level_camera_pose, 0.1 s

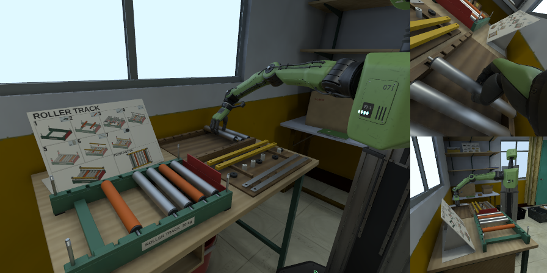R 98 388 1153, 0 100 0, -75 0 -66, 26, tips 16 26 124, 20 67 126, 4 67 125, -12 67 122. Base. Camera 445, 1 34 94, 100 -4 0
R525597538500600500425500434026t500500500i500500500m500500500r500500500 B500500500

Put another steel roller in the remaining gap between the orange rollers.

R524588538500600499425500433011t502528489i500482494m500492498r500497500
